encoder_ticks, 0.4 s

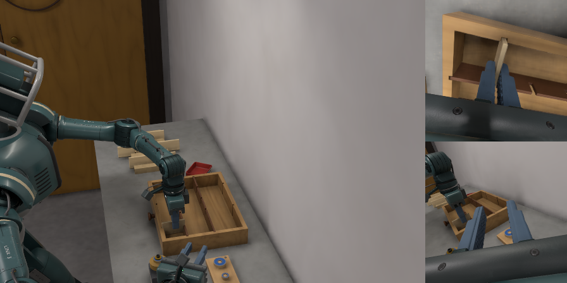R joints 59 71 -66 75 -4 63 -99, 541 -334 209, 42 91 0, 91 -42 0, 30. L joints 80 5 -81 72 78 -94 73, 496 -31 68, 0 -1 -100, -13 99 -1, 5. Torso joints 370. Base. Camera 477 -1400 1096, 9 87 -48, 99 -11 -1
2722,2853,1296,2899,2005,2764,923,30,2961,2102,1126,2867,2938,975,2882,5,370,0,0,2048

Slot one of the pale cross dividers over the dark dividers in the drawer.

2722,2853,1296,2898,2004,2764,924,30,2939,2100,1116,2855,2923,994,2873,0,370,0,0,2048
